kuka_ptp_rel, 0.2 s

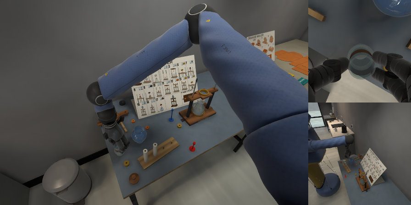R joints 100 7 -116 114 -63 -1 -32, 563 107 84, -1 0 -100, -67 -74 1, 36, tips 0 -28 176, 15 30 178, -15 31 178. Torso joints 673. Base. Head -10 43. Camera 139 -17 773, 72 -13 -69, -18 -98 0

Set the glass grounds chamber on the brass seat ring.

PTP_REL {A1 1.55, A2 0.68, A3 1.26, A4 1.06, A5 -0.86, A6 1.51, A7 0.51}
GRIP(20.6)
SET_thumb({thumb_x 0.0, thumb_y 1.9, thumb_z -1.0})
SET_index({index_x 0.0, index_y -2.3, index_z -0.2})
